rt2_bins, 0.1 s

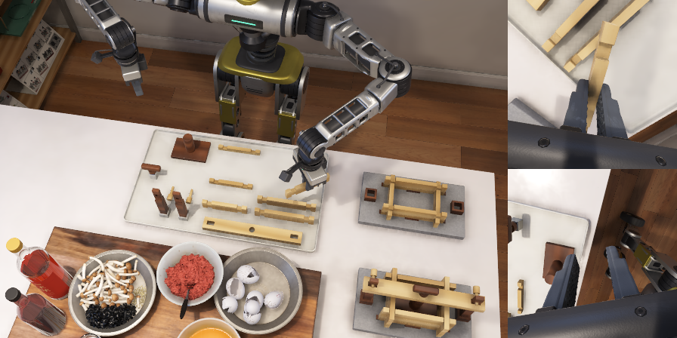R 350 -260 223, 0 0 -100, -84 -54 0, 32. L 474 295 115, 0 -1 -100, -75 -66 0, 11. Base. Camera 1197 418 1432, -48 -19 -86, -30 95 -4

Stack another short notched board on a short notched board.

0 128 128 128 128 128 128 181 124 147 128 128 128 141 255 128 128 128
